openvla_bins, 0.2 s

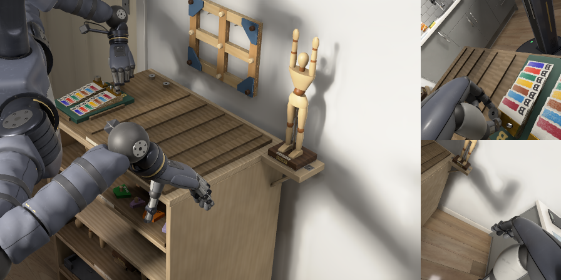R -71 136 1395, -3 85 53, 84 -26 48, 96, tips 15 -12 123, 21 106 124, 4 106 125, -13 107 122, -28 104 102. L -293 -164 2207, -4 85 53, -22 -52 82, 7, tips 16 -31 124, 15 -62 125, 7 -45 63, -10 -43 56, -22 -41 51. Base. Camera 1109, 4 -85 -53

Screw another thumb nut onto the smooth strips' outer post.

128 128 128 128 128 128 255 128 128 128 128 128 128 128 128 128 128 128 128 128 128 128 128 128 127 129 108 115 0 128 140 132 126 116 132 128 128 128 128 128 128 128 128 128 128 128 128
